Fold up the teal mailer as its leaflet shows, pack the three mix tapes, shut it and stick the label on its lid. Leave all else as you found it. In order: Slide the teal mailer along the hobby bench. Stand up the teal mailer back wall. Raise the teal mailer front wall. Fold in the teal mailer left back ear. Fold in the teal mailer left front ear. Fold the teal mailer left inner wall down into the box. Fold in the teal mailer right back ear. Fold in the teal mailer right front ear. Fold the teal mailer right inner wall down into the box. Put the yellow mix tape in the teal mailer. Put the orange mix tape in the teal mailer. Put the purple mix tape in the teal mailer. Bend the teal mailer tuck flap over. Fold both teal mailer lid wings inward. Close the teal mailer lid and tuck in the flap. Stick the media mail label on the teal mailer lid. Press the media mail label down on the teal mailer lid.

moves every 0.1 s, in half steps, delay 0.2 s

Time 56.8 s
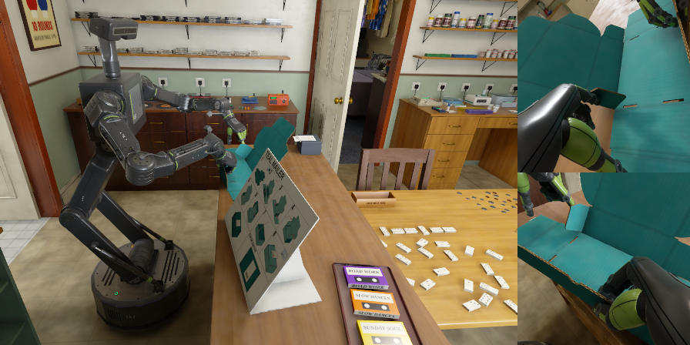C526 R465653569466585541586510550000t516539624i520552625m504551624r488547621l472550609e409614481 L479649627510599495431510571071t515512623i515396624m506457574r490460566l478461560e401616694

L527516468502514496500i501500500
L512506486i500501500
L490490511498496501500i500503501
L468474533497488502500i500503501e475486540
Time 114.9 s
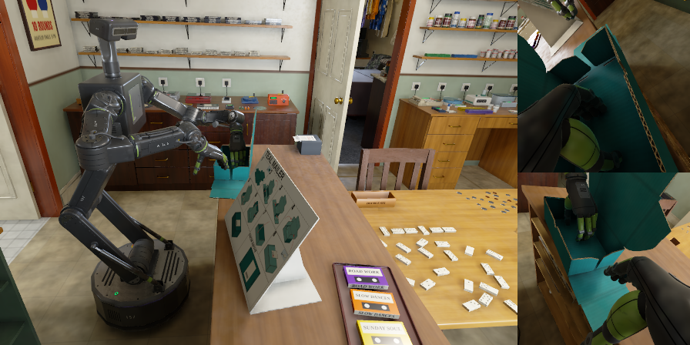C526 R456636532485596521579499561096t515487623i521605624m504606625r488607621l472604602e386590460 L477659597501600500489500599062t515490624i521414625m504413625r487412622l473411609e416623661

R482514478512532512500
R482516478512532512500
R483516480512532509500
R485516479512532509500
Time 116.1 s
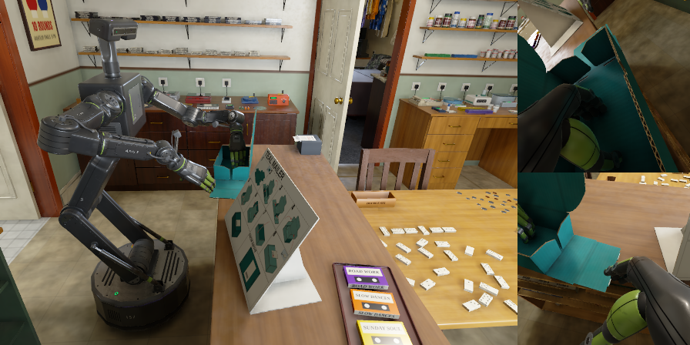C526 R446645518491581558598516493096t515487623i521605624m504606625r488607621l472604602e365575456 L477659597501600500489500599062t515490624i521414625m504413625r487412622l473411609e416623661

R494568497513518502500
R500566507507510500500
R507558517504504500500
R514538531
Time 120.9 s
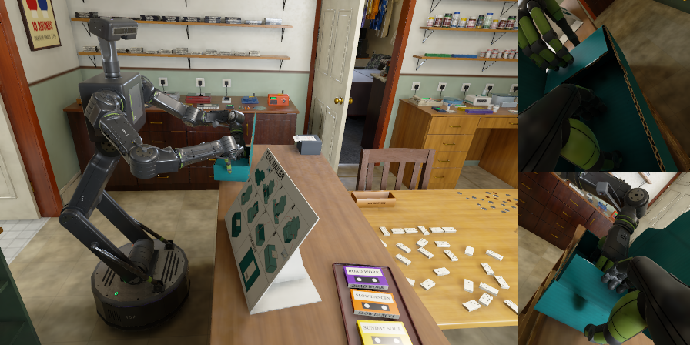C526 R476644561503596527509473596062t515509625i521587625m505586625r488586621l472588609e416605483 L477659597501600500489500599062t515490624i521414625m504413625r487412622l473411609e416623661

R500500500496500500500i500504500
Rt499489500i500506500m500501500
hold
R499504505491500501500t500501500i500498500m500498500r500497500l500498500
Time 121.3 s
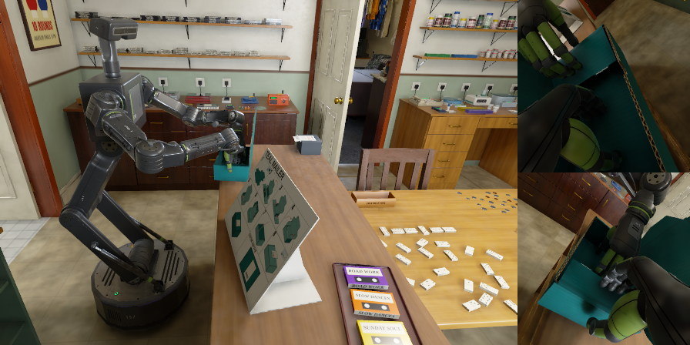C526 R476646561502598517509482598057t515512625i521584625m504585626r488586621l472587609e417604484 L477659597501600500489500599062t515490624i521414625m504413625r487412622l473411609e416623661

R498508508478500502500t500501500m500497500
R499512510467500503500t500503500i500495500m500496500r500496500l500496500
R499514510463500503500t500508500i500498500m500499500r500496500l500496500
R499518505473500502500
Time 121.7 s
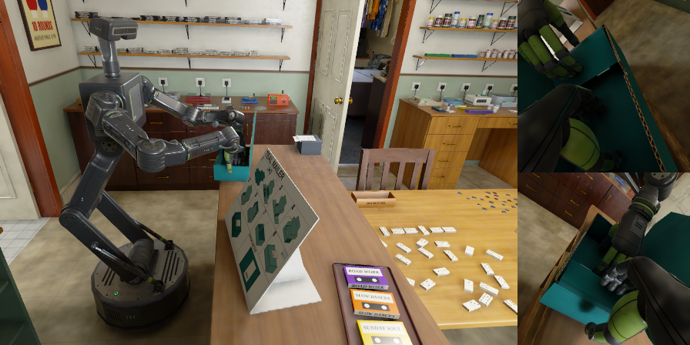C526 R476647562501600507509493599057t515511624i521583625m504583625r488583621l472585609e421601487 L477659597501600500489500599062t515490624i521414625m504413625r487412622l473411609e416623661

R499524498495500499500
R498530492511500498500
R498532489518500499500
R499530491518500499500t500504499i500495500m500495500r499495500l500495500
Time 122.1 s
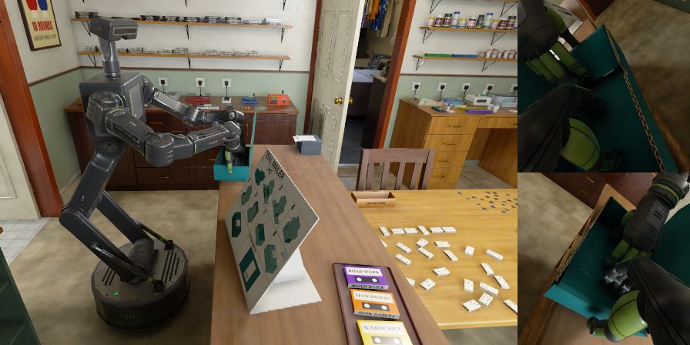C526 R476652562500600495509505599049t515518625i521581625m504583625r488580621l472582609e422602489 L477659597501600500489500599062t515490624i521414625m504412625r487412622l473411609e416623661

R499528491518500499500r500499500e480520486
R500520493516502500500t500504499i500495500m500495500r500499500l500496500e483514487
Rt500504500i500496500m500496500r500499500l500497500
R501500502502500499500t500504500i500496500m500496500r500499500l500497500
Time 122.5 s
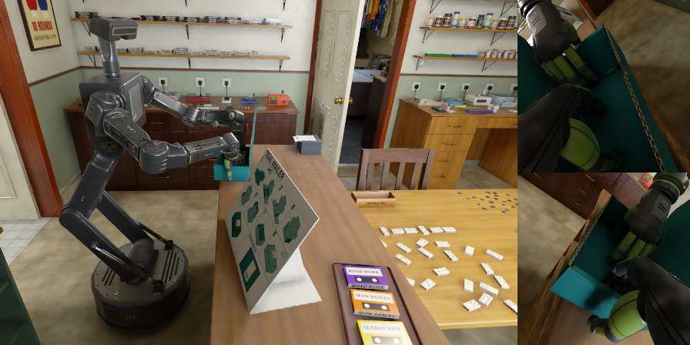C526 R476658560501600508510492599042t515522624i521578625m504579625r488578621l472577609e418606486 L477659597501600500489500599062t515490624i521414625m504413625r487412622l473411609e416623661

Rt500505499i500495499m500496499l500497500
R501498502t500507499i500494499m500495500r500499500l500497500
Rt500507499i500494499m500495500l500497500
Rt500506499i500494499m500495500r500498500
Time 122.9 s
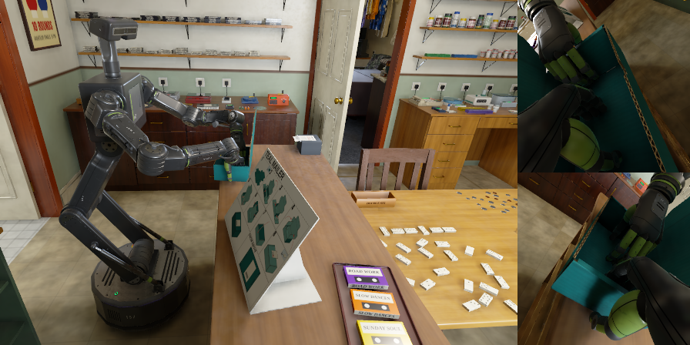C526 R476659560501599510510490599033t516527623i521574625m504575625r488577621l472574609e418607486 L477659597501600500489500599062t515490624i521414625m504413625r487412622l473411609e416623661

Rt501507498i500493499m500495499l500497500
Rt501509498i499493499m500495499r500498500
R500494500498500501500t501510498i499493499m500495499r500498500l501497500
R499492498t501511497i499492498m500494498r500498500
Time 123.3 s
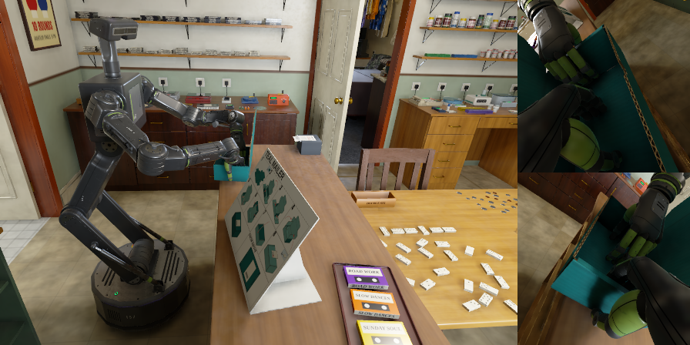C526 R476659560501599510510490599026t516531623i521571625m504572625r488575622l472570609e418607486 L477659597501600500489500599062t515490624i521414625m504413625r487412622l473411609e416623661

R499492498496500500500t501512496i500490498m500493498r500498500
R499490498t501513496i500489498m500492498r500498500l500499500
R501488497496500500500t501514496r500498500
R500486496t501515495i500488497m501491498r500497500l500499500
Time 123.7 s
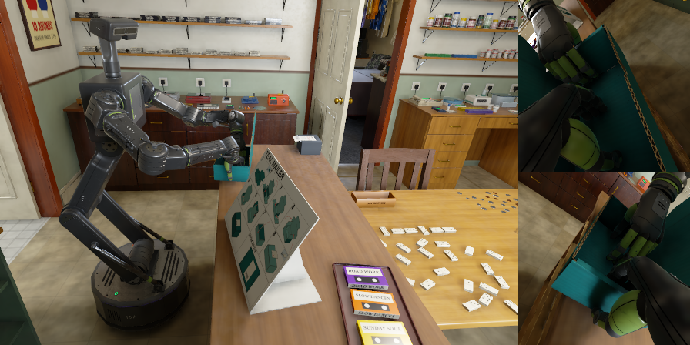C526 R476658560501600508509492599024t516532623i521570625m504572625r488573621l472569609e418606486 L477659597501600500489500599062t516490624i521414625m504413625r487412622l473411609e416623661

R500486496497502499500t501516494i499487497m501490497l500498500
R501486497497502499500t501517494i499486497r500497499
Rt502517494i499487497m500491497r500497499
Rt502517493i500487496m500491497l500498500
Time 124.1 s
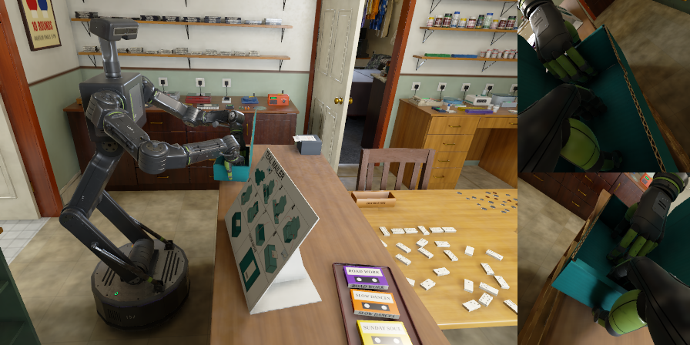C526 R476658559500600506510494599018t516535622i521568625m504569625r488570622l472568609e419605486 L477659597501600500489500599062t516490624i521414625m504413625r487412622l473411609e416623661

Rt502519493i500487496m500491497r500498500
Rt502519492i500487496l500498500
Rt502520491i499487496m500492497r500498500l500498499
Rt502521491i499487496m500492498r500498500l501497499
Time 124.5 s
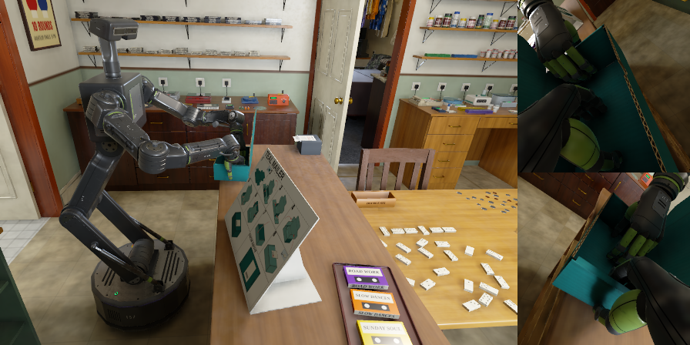C526 R476657559500600505510495599010t516538622i521563624m504564624r488567621l472566609e419605486 L477659597501600499489501599062t516491624i521414625m504413625r487412622l473411609e416623661

Rt502522490r500498500
Rt502523489i500489496m500494498r500498500l500499500
Rt503525488i500489496m500493498r500498500
R499494505i499488496r500498500
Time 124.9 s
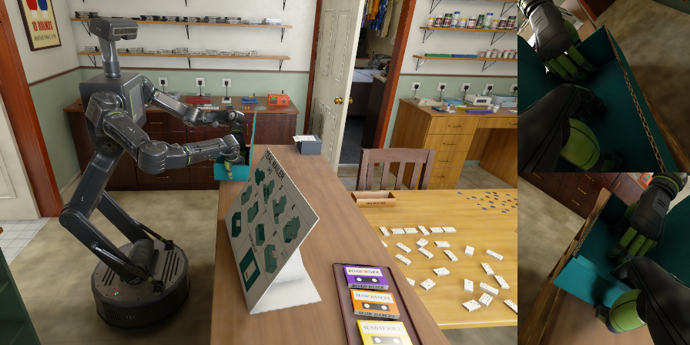C526 R476657558500600505510495599005t516540622i521559624m504560624r488564621l473563609e419605486 L477659597501600499489501599062t516491624i521415625m504413625r487412622l473411609e416623662

R497500506t502522490i499490497r500498500
R498506508t501518492i499492497m501495498
R500510507t501515494i500494498m501496498
R499510505t500508497i500497499m500498499
R499506505t500501500i500501500m499500500r500501500
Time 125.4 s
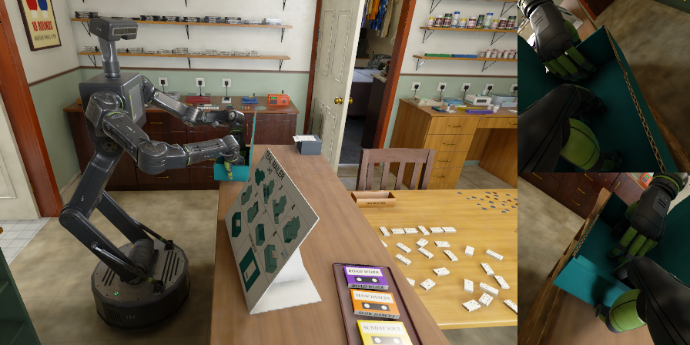C526 R476658559501600506510494599004t516539622i521558624m504559624r488562621l472563609e418605486 L477659597501600500489500599062t515491624i520415625m504413625r487412622l473411609e416623661

R499500505t500498500i500503500m499503500r500503500l500503500
R499496505t500497499i500505500m500505500r500506500l500505500
R498494504t499489500i500510500m500510500r500508500l500508500
Rt499487501i500507501m500507501r500504501
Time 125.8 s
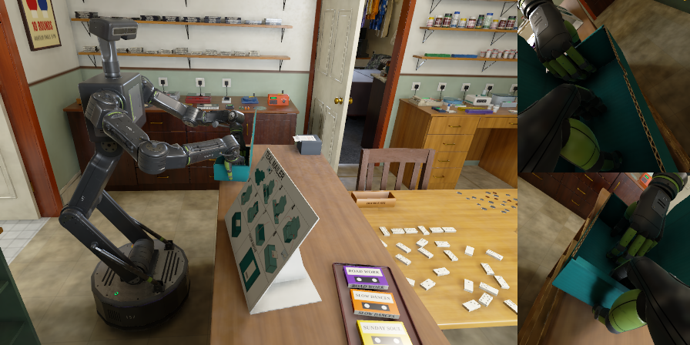C526 R477657559501600506510494599012t516535623i521561624m504562624r488565621l472566609e419605486 L477659597501600500489500599062t515491624i521414625m504413625r487412622l473411609e416623661

Ri500505501r500502501l500504500
Rt500496501m500501501
hold
Ri500501500
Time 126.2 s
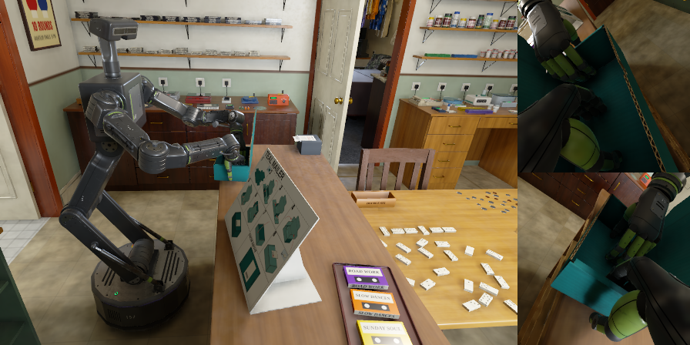C526 R476657559501600505510494599031t515524624i521569625m504570625r488570622l472572609e419605486 L477659597501600500489500599062t515490624i521414625m504412625r487412622l473411609e416623661

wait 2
R497474502493498500500
R495448503486498499500
R495436503482498501500
R495440503482498501500
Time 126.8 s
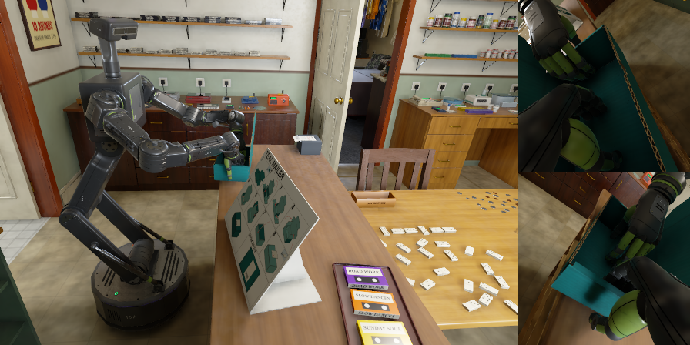C526 R476652559501600501509499600031t515524624i521570625m504570625r488570622l472572609e420602486 L477659597501600500489500599062t515491624i521414625m504413625r487412622l473411609e416623661

R495440503484496500500e520458511
R496442500485496502500
R496460486489498502500
R496486474
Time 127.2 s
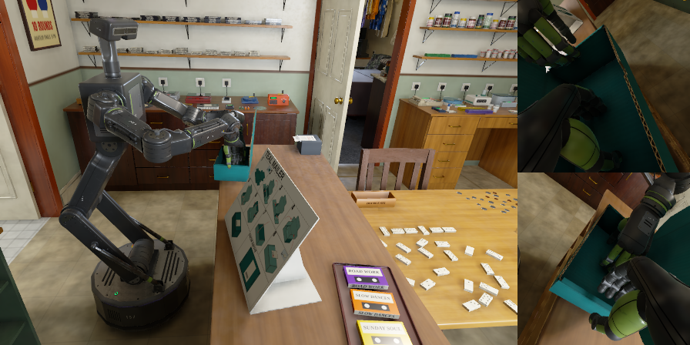C526 R475639559500599488506512599031t515524624i521570625m504570625r488570622l472572609e424593488 L477659597501600500489500599062t515491624i521414625m504413625r487412622l473411609e416623661

R498508478
R498522492
R500528500
R499528503
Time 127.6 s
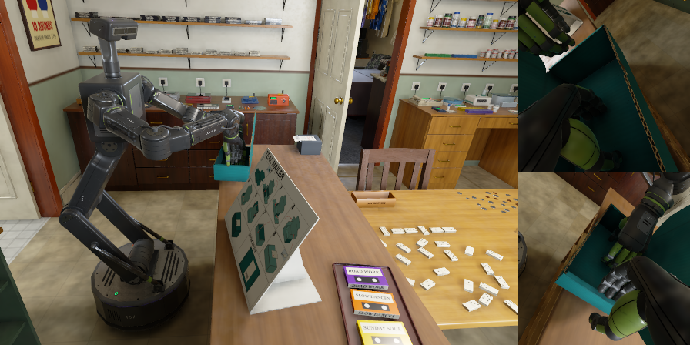C526 R474640554500599487506513599031t515524624i521570625m504570625r488570622l472572609e422593486 L477659597501600500489500599062t515491624i521414625m504413625r487412622l473411609e416623661

R499528498i500502501
R500522496i500504502m500503501
R499504498i500506502m500505501
R500484500i500506503m500505502
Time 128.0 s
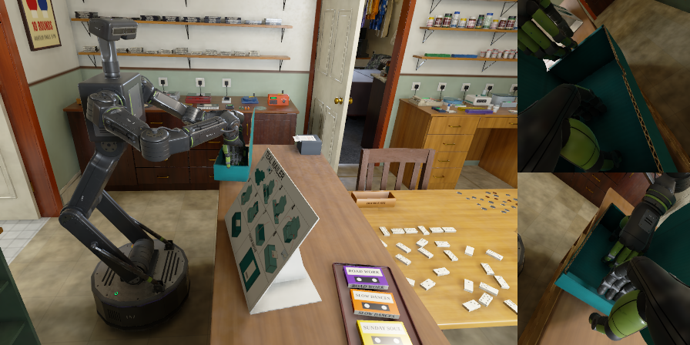C526 R475640555500599488506512599027t515524624i521566624m504567624r488570622l472572609e422594486 L477659597501600500489500599062t515490624i520414625m504412625r487412622l473411609e416623661

R500466504i500506502
R498454508i500501500m501500500
R497468506i500498499m500499499
hold
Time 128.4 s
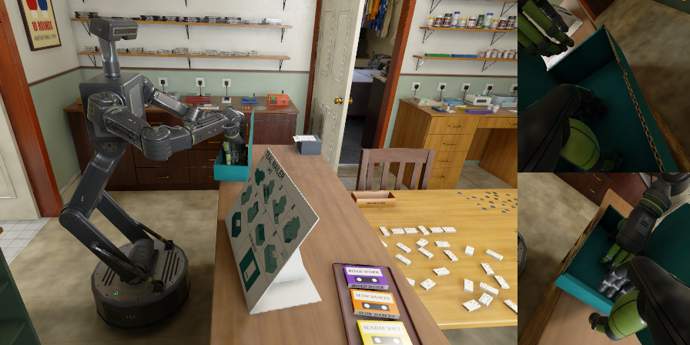C526 R475636555499599487506513599033t515524624i521572626m504572626r488570622l472572609e423593487 L477659597501600500489500599062t516491624i521414625m504413625r487412622l473411609e416623661

Rm500499500
hold
R498502504t500498500i500501500m500501500r500502500l500502500 L494516506
R493516511512504500500 L494486506
R488534519522506498500 L494448506e513474511
